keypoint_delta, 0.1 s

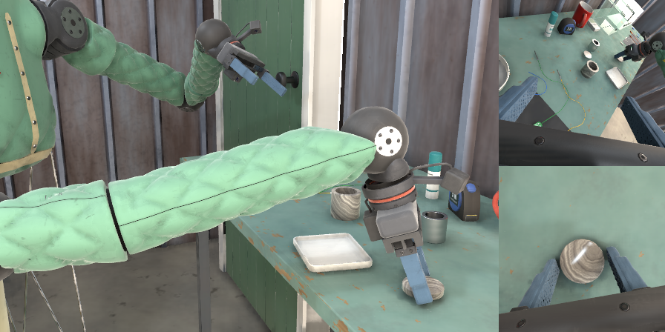R 234 354 649, 35 93 -10, -27 0 -96, 63. L 39 154 1182, 60 47 -65, -56 -32 -76, 110. Camera 372, 0 28 96, 100 0 0

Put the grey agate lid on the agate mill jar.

R500501499496499485505499516 L500500500500500500500500500
